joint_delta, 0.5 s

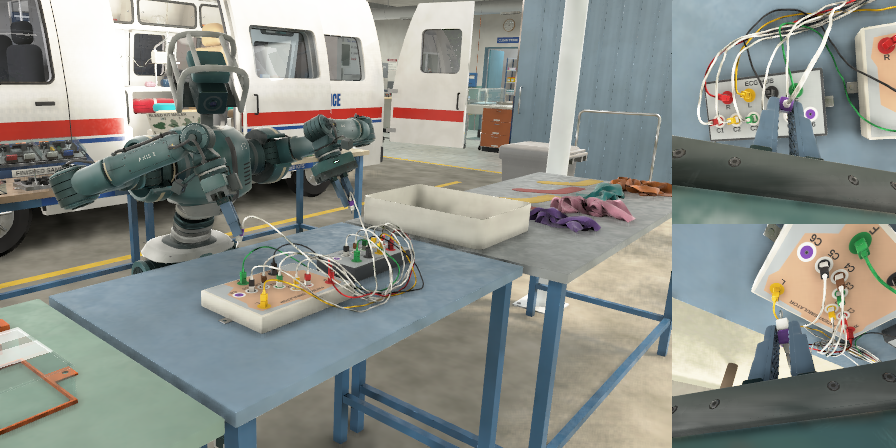R joints 91 61 -68 101 86 -88 -6, 522 -292 196, 41 15 -90, -68 71 -19, 12. L joints 109 30 -90 106 79 -93 54, 500 102 197, 47 9 -88, -29 -92 -26, 12. Torso joints 344. Base. Camera 1469 -1053 523, -64 73 -25, 75 66 2

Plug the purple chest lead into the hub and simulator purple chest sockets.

R383608501621483691649494 L438505458625363559796494 B500500500
